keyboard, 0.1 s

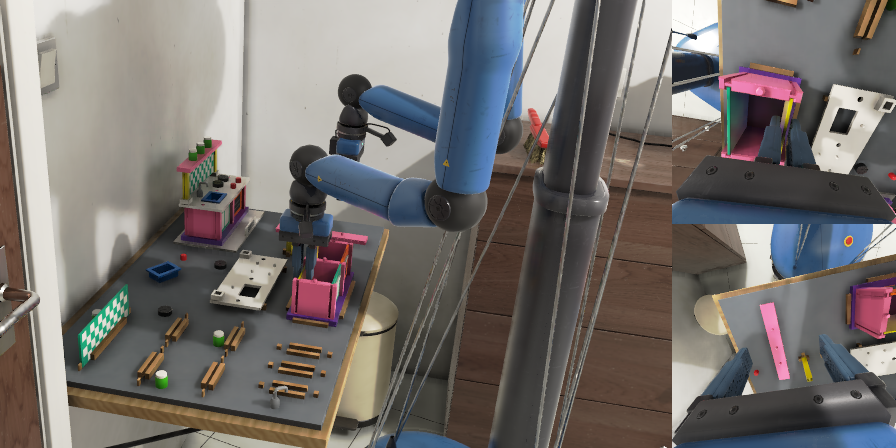R 69 620 1631, 0 100 0, -20 0 -98, 94. L -16 689 1330, 0 100 0, -98 0 18, 14. Base. Camera 1536, 3 40 92, 100 -7 0

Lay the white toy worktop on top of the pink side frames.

L> r8
